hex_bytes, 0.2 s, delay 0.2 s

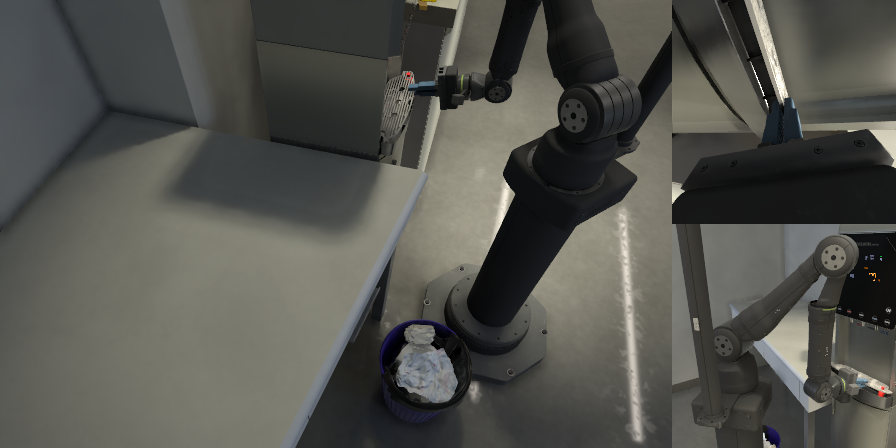R 215 799 1084, -94 24 25, -23 -97 6, 4. Camera 879, 0 79 61, 100 0 0

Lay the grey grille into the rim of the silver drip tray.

8007FC802800800800CE1
